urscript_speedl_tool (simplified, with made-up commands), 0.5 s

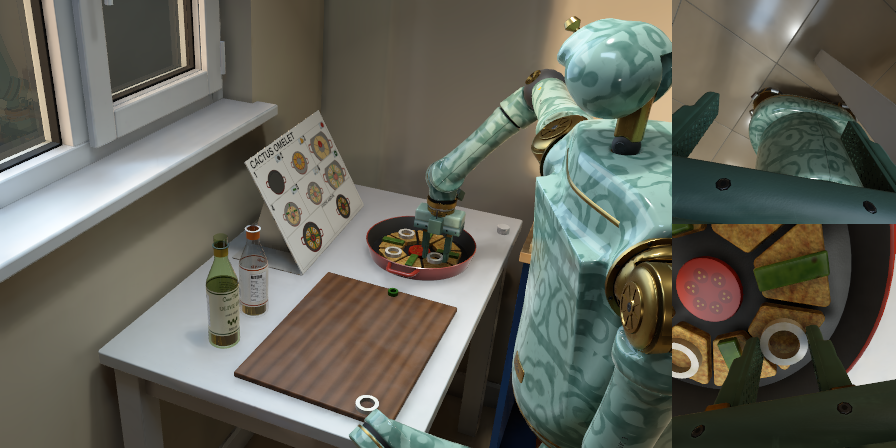R 275 859 1510, 0 100 0, 92 0 -39, 40. L 93 953 764, 0 100 0, 4 0 100, 110. Base. Camera 1662, 2 46 89, 100 -4 0

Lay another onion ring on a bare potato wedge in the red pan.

right: speedl(in_tool([-0.002, -0.001, 0.018, 0.00, 0.00, 0.00]), a=5)
right: rq_move(128)
left: speedl(in_tool([0.000, 0.000, 0.000, 0.00, 0.00, 0.00]), a=5)
left: rq_move(0)
set_base([0.000, 0.000, 0.000])
